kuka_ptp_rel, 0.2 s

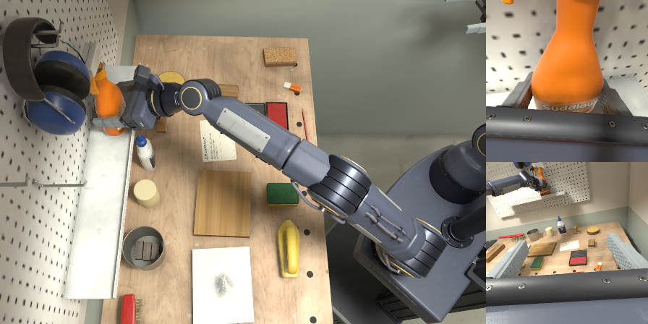R joints 13 -11 -34 113 63 90 71, 349 -299 408, 59 80 -7, 79 -60 -14, 110. L joints 9 38 0 48 114 -35 46, 739 500 411, 74 55 -38, 57 -82 -9, 80. Torso joints 578. Camera 223 658 1188, 26 -32 -91, -71 -70 4

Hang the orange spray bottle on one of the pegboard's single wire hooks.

L: PTP_REL {A1 0.05, A2 0.24, A3 0.01, A4 -0.23, A5 0.01, A6 0.04, A7 -0.01}
L: GRIP(100.8)
